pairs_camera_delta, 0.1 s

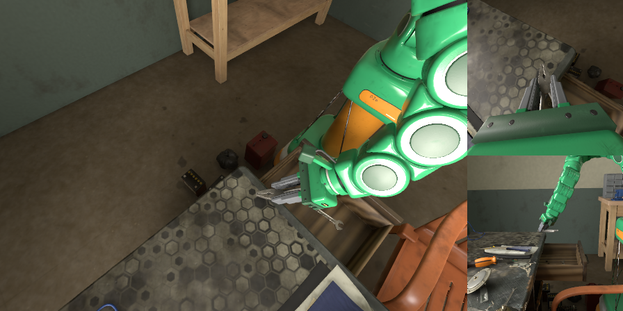R 106 87 503, -65 33 68, 8 -86 50, 25. Camera 1293, 3 -48 -88

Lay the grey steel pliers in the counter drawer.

position x=+38 y=-23 z=+21 rotation rx=+0.9 ry=+2.1 rz=+5.4 grip=-25
